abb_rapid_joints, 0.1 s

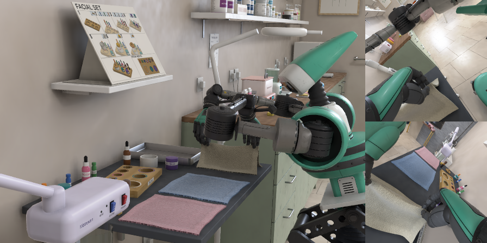R joints 105 51 -76 90 -64 78 129, 565 -151 879, 1 0 -100, 3 100 0, 0, tips 18 44 121, 21 60 125, 5 54 125, -12 51 122, -27 52 109. L joints 115 18 -85 111 97 -58 2, 372 -148 881, 1 1 -100, 4 100 1, 0, tips 17 -51 119, 21 -68 125, 4 -64 124, -13 -63 122, -27 -65 109. Torso joints 112. Base. Camera -70 1785 1343, 35 -92 -18, -93 -36 2
T_ROB_R: MoveAbsJ [105.4,51.1,-75.9,89.6,-64.0,77.7,129.4], vmax, fine, tool0;
T_ROB_R: g_MoveTo 0.0;
T_ROB_R: Set_thumb [17.8,44.4,121.4];
T_ROB_R: Set_index [20.7,59.6,125.3];
T_ROB_R: Set_middle [4.5,54.5,125.2];
T_ROB_R: Set_ring [-12.5,50.9,121.6];
T_ROB_R: Set_little [-26.9,52.4,109.2];
T_ROB_L: MoveAbsJ [114.9,17.8,-84.7,111.3,96.7,-58.1,2.4], vmax, fine, tool0;
T_ROB_L: g_MoveTo 0.0;
T_ROB_L: Set_thumb [16.7,-51.5,119.0];
T_ROB_L: Set_index [20.6,-67.6,124.9];
T_ROB_L: Set_middle [4.3,-64.5,124.1];
T_ROB_L: Set_ring [-12.5,-63.1,121.5];
T_ROB_L: Set_little [-27.4,-65.5,109.4];
Set_torso [112.5];
Set_base [0.0,0.0,0.0];

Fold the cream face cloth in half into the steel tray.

T_ROB_R: MoveAbsJ [106.5,50.8,-75.3,89.0,-63.5,79.1,129.9], vmax, fine, tool0;
T_ROB_R: Set_thumb [18.9,66.3,110.2];
T_ROB_R: Set_index [19.9,42.4,118.3];
T_ROB_R: Set_middle [4.9,44.6,120.2];
T_ROB_R: Set_ring [-12.5,51.2,121.4];
T_ROB_R: Set_little [-27.0,52.3,109.2];
T_ROB_L: MoveAbsJ [115.8,17.4,-83.3,110.6,98.1,-59.4,2.2], vmax, fine, tool0;
T_ROB_L: Set_thumb [18.4,-66.1,110.8];
T_ROB_L: Set_index [19.9,-52.4,120.4];
T_ROB_L: Set_middle [4.6,-59.9,122.5];
T_ROB_L: Set_ring [-12.6,-63.4,121.5];
T_ROB_L: Set_little [-27.4,-65.4,109.4];
